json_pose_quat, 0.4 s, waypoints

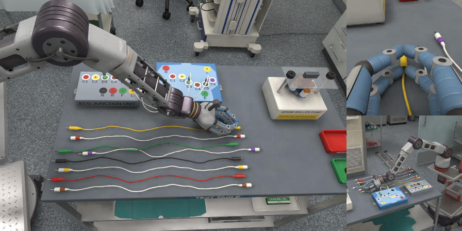R 1119 -241 27, 84 -39 -38, -43 -90 0, 0, tips 18 -6 146, 18 5 147, -18 8 147, -18 -9 147. Base. Camera 705 -570 767, 25 49 -84, 93 -35 8
{"arm": {"position": [1.119, -0.241, 0.027], "rotation": [0.121, 0.811, -0.183, 0.542], "gripper": 0.000, "thumb": [0.018, -0.006, 0.146], "index": [0.018, 0.005, 0.147], "middle": [-0.018, 0.008, 0.147], "ring": [-0.018, -0.009, 0.147]}, "base": [0.000, 0.000, 0.000]}

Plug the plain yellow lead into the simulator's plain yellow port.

{"arm": {"position": [1.112, -0.210, 0.109], "rotation": [0.161, 0.864, 0.008, 0.477], "thumb": [0.018, 0.003, 0.142], "index": [0.018, -0.009, 0.140], "middle": [-0.018, -0.009, 0.140], "ring": [-0.018, 0.005, 0.141]}}
